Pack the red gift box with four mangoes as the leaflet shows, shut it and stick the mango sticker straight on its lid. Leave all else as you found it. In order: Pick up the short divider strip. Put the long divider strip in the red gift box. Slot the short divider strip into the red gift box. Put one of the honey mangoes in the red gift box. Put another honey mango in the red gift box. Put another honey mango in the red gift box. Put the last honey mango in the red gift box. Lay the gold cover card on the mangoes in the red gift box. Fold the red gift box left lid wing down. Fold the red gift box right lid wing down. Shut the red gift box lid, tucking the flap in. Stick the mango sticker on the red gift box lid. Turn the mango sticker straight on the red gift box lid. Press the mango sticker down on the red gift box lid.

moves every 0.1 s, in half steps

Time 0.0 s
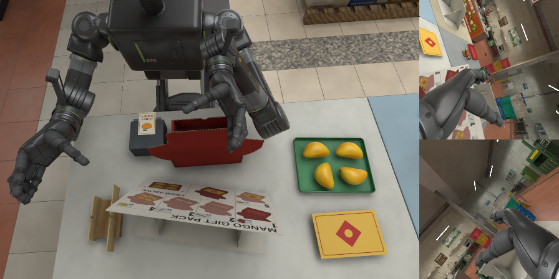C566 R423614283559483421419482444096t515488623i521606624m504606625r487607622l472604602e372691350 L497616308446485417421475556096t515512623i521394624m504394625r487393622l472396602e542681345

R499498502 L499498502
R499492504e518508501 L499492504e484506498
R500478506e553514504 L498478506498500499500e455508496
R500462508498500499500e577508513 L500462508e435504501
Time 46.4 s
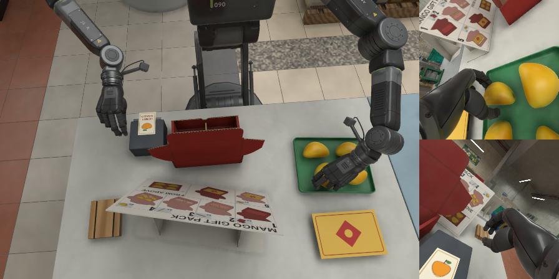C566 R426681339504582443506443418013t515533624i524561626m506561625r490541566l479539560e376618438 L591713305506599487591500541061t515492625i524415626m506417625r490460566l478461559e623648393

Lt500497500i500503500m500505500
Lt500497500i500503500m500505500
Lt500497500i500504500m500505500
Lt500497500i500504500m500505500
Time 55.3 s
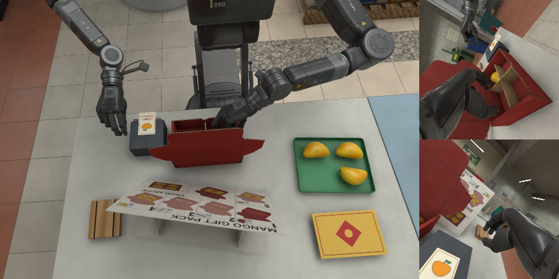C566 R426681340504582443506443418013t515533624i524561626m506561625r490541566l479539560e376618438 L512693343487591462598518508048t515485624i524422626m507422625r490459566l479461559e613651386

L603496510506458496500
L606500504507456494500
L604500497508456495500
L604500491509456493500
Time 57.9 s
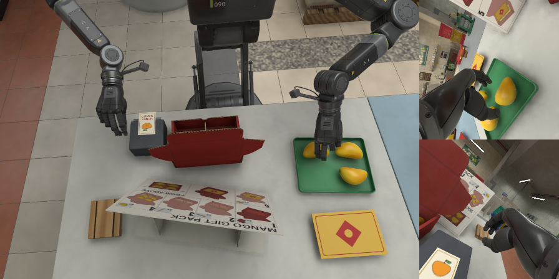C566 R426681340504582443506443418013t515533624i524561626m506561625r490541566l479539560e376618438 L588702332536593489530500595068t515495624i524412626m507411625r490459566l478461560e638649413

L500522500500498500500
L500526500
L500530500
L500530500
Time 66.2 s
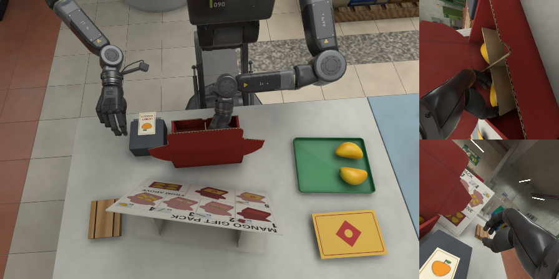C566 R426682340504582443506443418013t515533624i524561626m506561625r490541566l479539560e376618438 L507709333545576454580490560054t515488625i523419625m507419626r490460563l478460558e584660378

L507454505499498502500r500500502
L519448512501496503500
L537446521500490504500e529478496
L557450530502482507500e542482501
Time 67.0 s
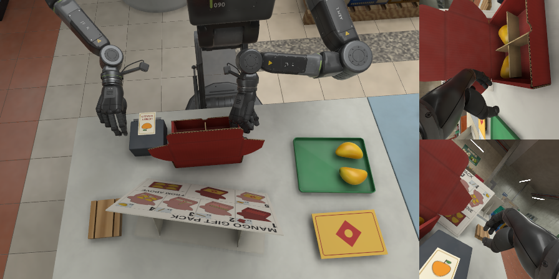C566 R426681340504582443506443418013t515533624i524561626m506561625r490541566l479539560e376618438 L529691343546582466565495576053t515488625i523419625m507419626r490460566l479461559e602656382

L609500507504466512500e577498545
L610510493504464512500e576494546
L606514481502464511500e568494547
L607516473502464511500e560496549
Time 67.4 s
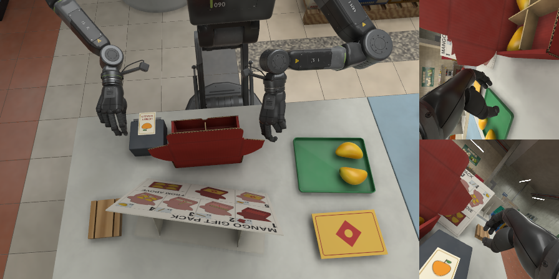C566 R426682340504582443506443418013t515533624i524561626m506560625r490541566l479539560e376618438 L551693343545587479544498590053t515488625i523419625m507419626r490460566l479461559e618655392

L607510466502464511500e555490547
L607508466504464512500e548488542
L606500470503464510500e543484538
L608496475501464509500e539482538
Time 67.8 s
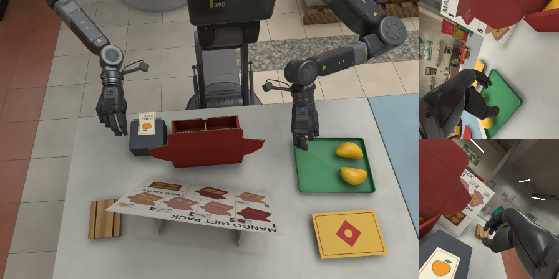C566 R426682340504582443506443418013t515533624i524561626m506560625r490541566l479539560e376618438 L574695337541591493519499598053t515488625i523419625m507419626r490460566l479461559e629653401

L609492480502464507500e537478538
L612494483500466504500
L613500485499468504500
L608508488499470502500
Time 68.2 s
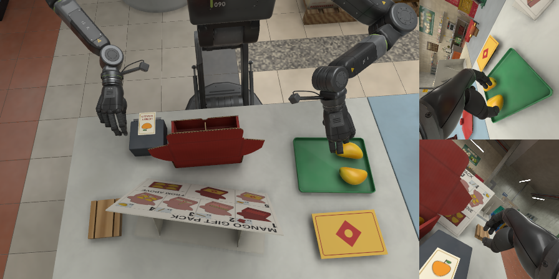C566 R426681340504582443506443418013t515533624i524561626m506561625r490541566l479539560e376618438 L597694333538592503494499600053t515488625i523419625m507419626r490460566l479461559e636649410

L594514489497474501500
L569522492498480499500
L547522495498486499500
L525520497
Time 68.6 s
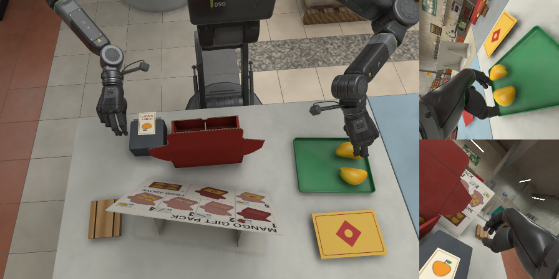C566 R426681340504582443506443418013t515533624i524561626m506561625r490541566l479539560e376618438 L612698332537593508479500598053t515488625i523419625m507419626r490460566l479461559e638649414

L509514499500498500500
hold
hold
hold
hold
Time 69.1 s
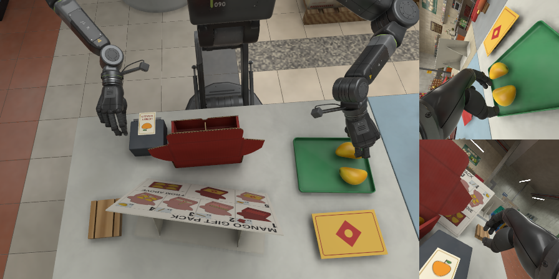C566 R426681340504582443506443418013t515533624i524561626m506561625r490541566l479539560e376618438 L613700332537593508478500597053t515488625i523419625m507419626r490460566l479461559e638649415

L500504500t500503500i500497500m500497500
L501510498t500508500i500492500m500491500
L501520498500498500500
L499526497
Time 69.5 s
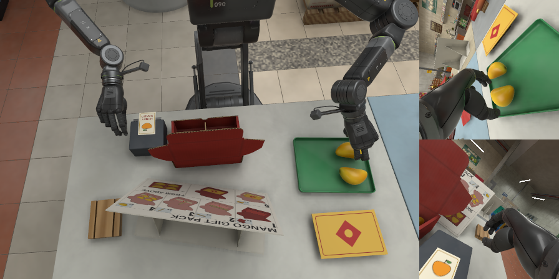C566 R426681340504582443506443418013t515533624i524561626m506561625r490541566l479539560e376618438 L613703332536593509477500597068t515495625i523412626m507411626r490460566l479461559e638650414

L498532499498498499500e497508497
L500536500
L500532500
L500528500
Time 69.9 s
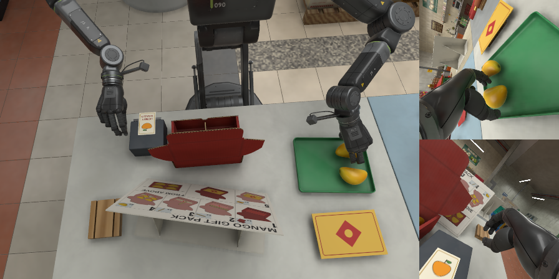C566 R426681340504582443506443418013t515533624i524561626m506561625r490541566l479539560e376618438 L613709331537593508476501597070t515496625i523411626m507411626r490460566l479461559e637652414

L500520500
L500512500
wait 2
L502500501
hold
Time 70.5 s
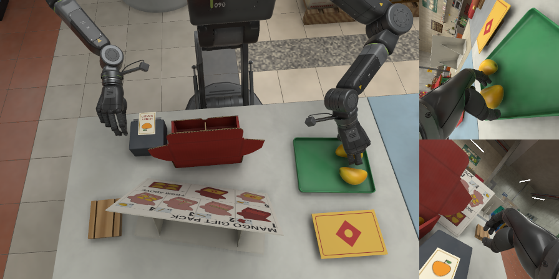C566 R426681340504582443506443418013t515533624i524561626m506561625r490541566l479539560e376618438 L613713331537593508476501597070t515496625i523411626m507411626r490460566l479461559e637654414

hold
Lt500496500i500504500m500505500
hold
Li500504500m500505500
Lt500497500i500505500m500505500
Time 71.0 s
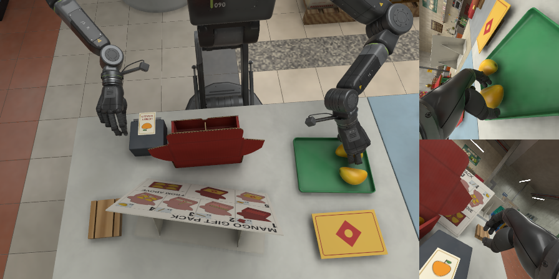C566 R426681340504582443506443418013t515533624i524561626m506561625r490541566l479539560e376618438 L613713331537593508476501597062t515492625i523415626m507415626r490460566l479461559e637654414

Lt500497500m500505500
Lt500497500i500505500m500505500
Lt500496500i500505500m500501500
Li500505500
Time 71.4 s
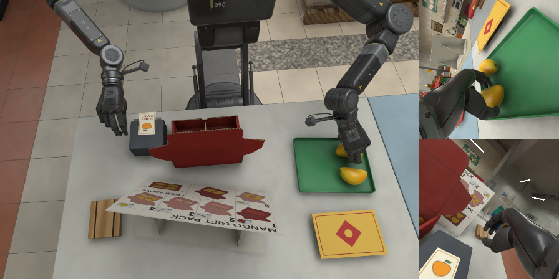C566 R426681340504582443506443418013t515533624i524561626m506561625r490541566l479539560e376618438 L613713331537593508476501597054t515489625i523421626m507419626r490460566l479461559e637654414

Lt500501500i500505500
Li500505500
Li500505500
Lt500495499i500502499m500503499
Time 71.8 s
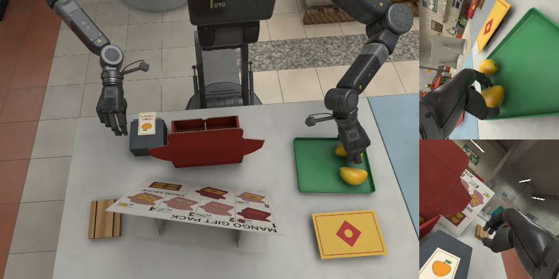C566 R426681340504582443506443418013t515533624i524561626m506561625r490541566l479539560e376618438 L613713331537593508476501597053t515490625i523426626m507419626r490460566l479461559e637654414

Lt501486499i500504499m500507499r500500498l500499498
Lt501478497i499508498m499510498r500500497l501500497
L500494500i499510498l501500497
L500488500t501479497i499512498m500511498r500500497l501500497
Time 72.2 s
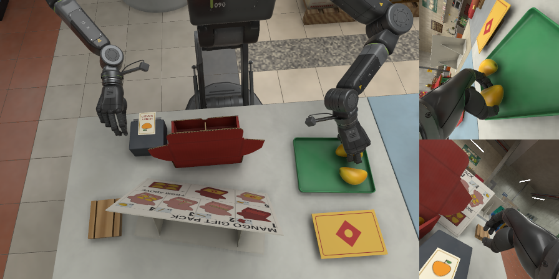C566 R426681340504582443506443418013t515533624i524561626m506561625r490541566l479539560e376618438 L613713331537593508476501597047t515486624i523426625m506421625r490460563l479461557e637654414

L498476499i499513498m500512497r500500497
L494464500500502500500l500500498
L481456504501508503500i499511498r500500497l500500498
L464454505500518504500
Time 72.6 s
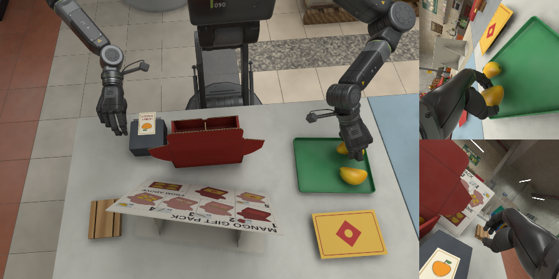C566 R426681340504582443506443418013t515533624i524561626m506561625r490541566l479539560e376618438 L611706332536593508479500598045t515486624i524428625m506424625r490460560l479461554e637652414

L443460508500526504500m500509498r500499497l500499498
L425468512502534505500
L411476513503540508500e497492490
L407480514502544507500t500480497r500499499l500499499e496492488
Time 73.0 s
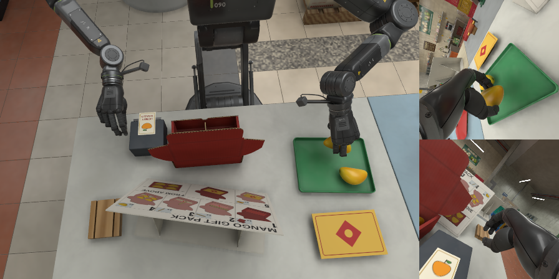C566 R426681340504582443506443418013t515533624i524561626m506561625r490541566l479539560e376618438 L596699333533594500502499600045t515486624i524428625m507424625r490459557l479460552e638650413

L404482517502544507500
L406482517503544510500
L405480519503544510500r499499499l500499499
L407482520501542509500
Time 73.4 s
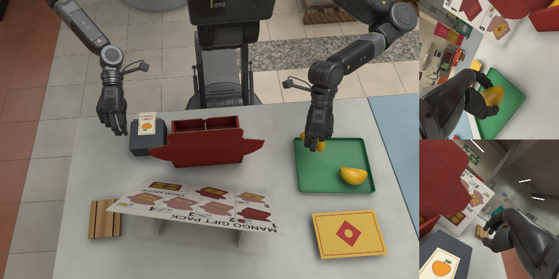C566 R426681340504582443506443418013t515533624i524561626m506561625r490541566l479539560e376618438 L578696336528596492530499595044t515486624i524429625m507424625r490458557l478459551e636650410

L407484518501542509500
L406484517501544509500
L406486517501544509500e477500470
L406486517500544511500e474502468
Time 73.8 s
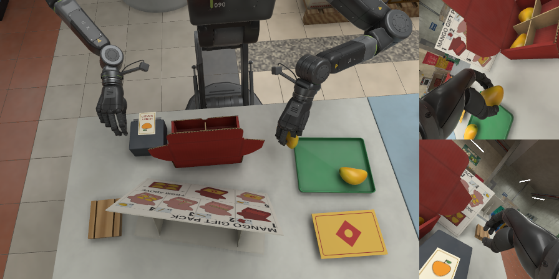C566 R426681340504582443506443418013t515533624i524561626m506561625r490541566l479539560e376618438 L555693340517597485562501578044t515486624i524429625m507424625r490458556l478458551e631651404

L408486516500542511500e471502465
L406488515501542509500
L407490514501544509500
L405490513501544509500
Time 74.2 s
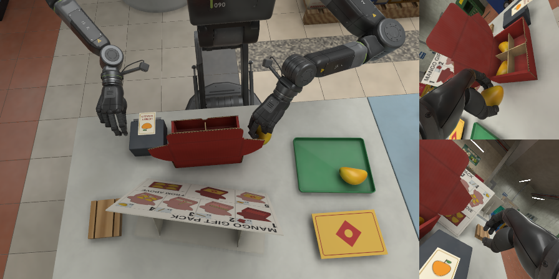C566 R426682340504582443506443418013t515533624i524561626m506561625r490541566l479539560e376618438 L534691343506598481583506555044t515486624i524429625m507424625r490458556l478458551e624652396

L406492511501542509500
L406494511501542509500
L406494511501544509500
L406494511498544510500
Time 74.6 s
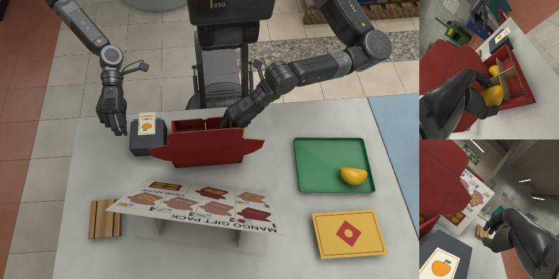C566 R426682340504582443506443418013t515533624i524561626m506560625r490541566l479539560e376618438 L516690345496598482595510530044t515486624i524429625m507424625r490458556l478458551e612654386

L406496511498542510500
L406498511499542508500
L408498512500542506500
L410502511500542506500
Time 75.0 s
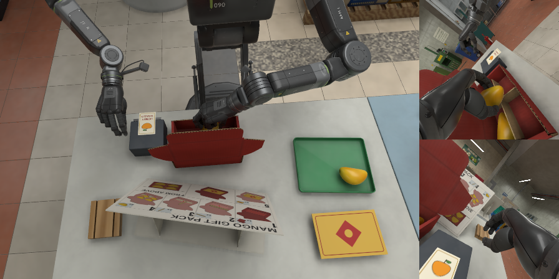C566 R426682340504582443506443418013t515533624i524561626m506561625r490541566l479539560e376618438 L492690347484598485599516496044t515486624i524429625m507424625r490458556l478458551e595655379

L421506510500536506500e422504481
L438510511500528506500
L461512506500520504500
L481512504501512503500t502480497r500499500
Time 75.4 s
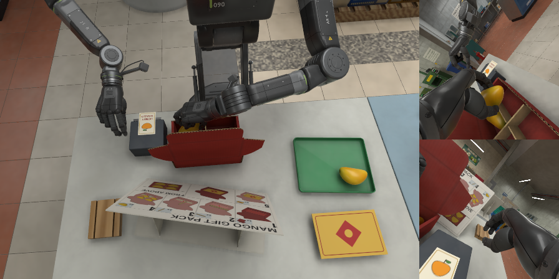C566 R426682339504582443506443418013t515533624i524561626m506561625r490541566l479539560e376618438 L479692349478597490595519476044t515486624i524429625m507424625r490458556l478458551e582657376

L493508502499504502500
hold
hold
hold
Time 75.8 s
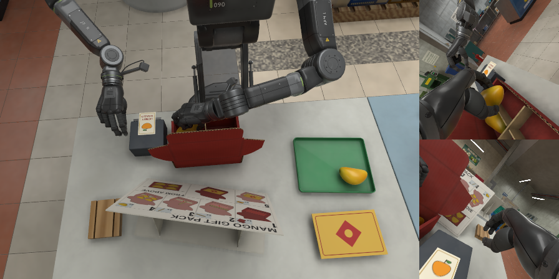C566 R426682340504582443506443418013t515533624i524561626m506561625r490541566l479539560e376618438 L477693349477597490594520472044t515486624i524429625m507424625r490457556l478458551e580658376

L502502501499500502500
L503508503500502506500
L503516503499502508500
L504522501498502510500
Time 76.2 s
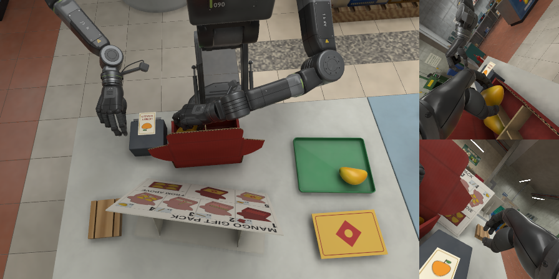C566 R426682340504582443506443418013t515533624i524561626m506561625r490541566l479539560e376618438 L476696349473596490593524471044t515486624i524429625m507424625r490457556l478458551e581660377

L504530501499502508500
L501536503500502506500
L501538503
L502536501
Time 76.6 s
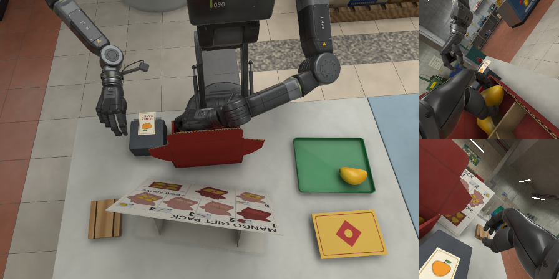C566 R426682340504582443506443418013t515533624i524561626m506561625r490541566l479539560e376618438 L476704350469595490592527470044t515486624i524429625m507424625r490457556l478458551e581666381

L502530501
L502524501
L502516501
L502508501
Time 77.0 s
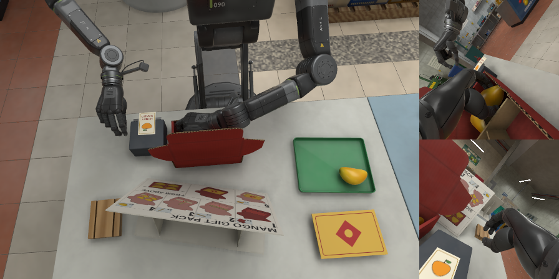C566 R426682340504582443506443418013t515533624i524561626m506560625r490541566l479539560e376618438 L476709350469595490592527470044t515486624i524429625m507424625r490457556l478458551e580669382

hold
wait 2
L502498501t500490499i499505499m500504499
Lt500501500i500501500m500501500
Li500499500m500499500
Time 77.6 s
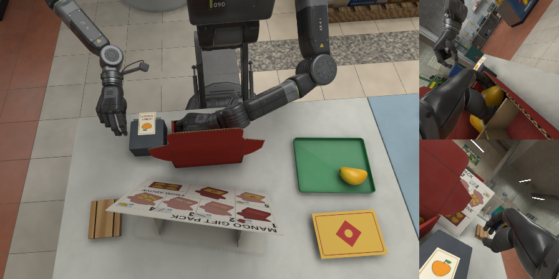C566 R426682340504582443506443418013t515533624i524561626m506561625r490541566l479539560e376618438 L476710349469595490592527470046t515487625i524428625m507423625r490457556l478458551e580669382

Lt500501500i500498500m500498500
Lt500502500i500497500m500496500
Lt500503500i500491500m500495500r500502503l500501503
Lt500501500r500503504
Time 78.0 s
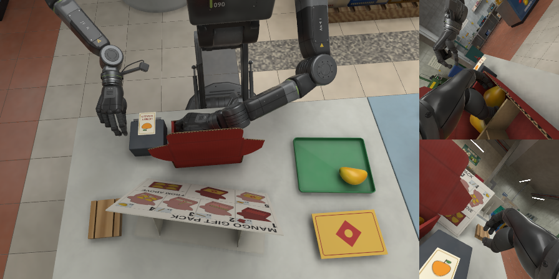C566 R426682340504582443506443418013t515533624i524561626m506561625r490541566l479539560e376618438 L476709350469595490592527470051t515489625i524424625m507420625r490457557l478458551e580669382

Lr500502506l501502506
Lt500499500m499500500r500500504l501501503
Lr500500503l500500503
L502496501r500500502l500500502
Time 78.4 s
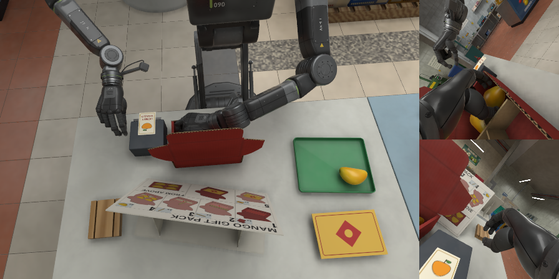C566 R426682340504582443506443418013t515533624i524561626m506561625r490541566l479539560e376618438 L476709350469595490592527470055t515489625i524419625m506418625r490459562l478460556e580669382

L502490501r500500502
L502478501r500500502e505486491
L504466501r500500502l501500501
L513456501500498500500
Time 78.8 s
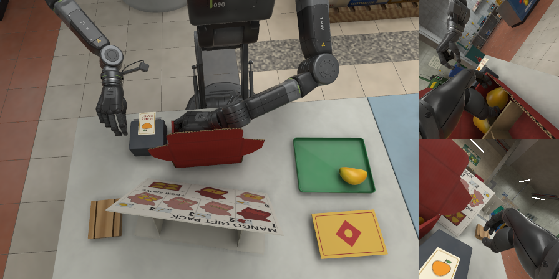C566 R426682340504582443506443418013t515533624i524561626m506561625r490541566l479539560e376618438 L477706350469595490592527470055t515488625i524419625m506418625r490460565l478460558e581667381

L529450498499492497500
L552454494498486495500l500501501
L575460490498482493500
L593468491497476492500
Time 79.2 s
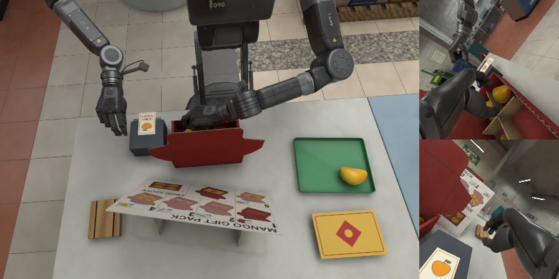C566 R426682340504582443506443418013t515533624i524561626m506560625r490541566l479539560e376618438 L486697348473595486595523478055t515488625i524419625m506418625r490460566l479461559e591662381

L607474490497472492500e594470523
L611480491497470492500e595470532
L613484490497470492500
L615486491498468493500
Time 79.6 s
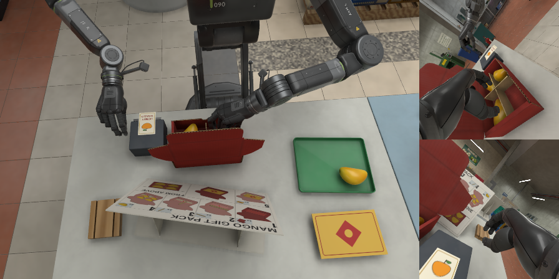C566 R426681340504582443506443418013t515533624i524561626m506561625r490541566l479539560e376618438 L510692346482596478598518498055t515488625i524419625m506418625r490460566l478461560e611656387

L617488491500466494500
L613490490500466496500
L613494485500466496500
L611496478502466494500
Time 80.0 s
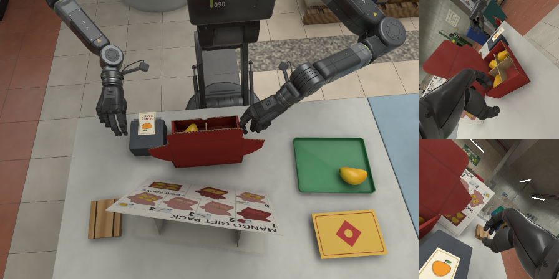C566 R426681340504582443506443418013t515533624i524561626m506561625r490541566l479539560e376618438 L534690344491596475596515523055t515488625i524419625m506418625r490460566l478461560e628652400

L609500473502466494500
L607502466503468493500
L606506459502468490500e532476534
L604506452502468490500e523478524
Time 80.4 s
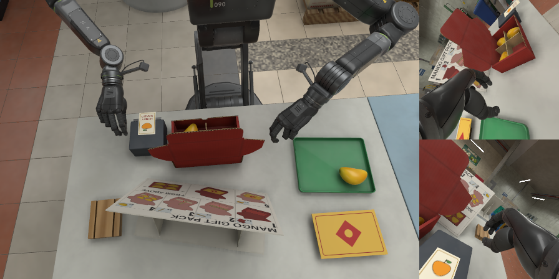C566 R426681340504582443506443418013t515533624i524561626m506561625r490541566l479539560e376618438 L557691337502597476588509546055t515488625i524419625m506418625r490460566l478461560e636647409

L604508446502468490500e515484517
L603508443500470489500e509488510
L601510444498470489500
L601510444498470489500
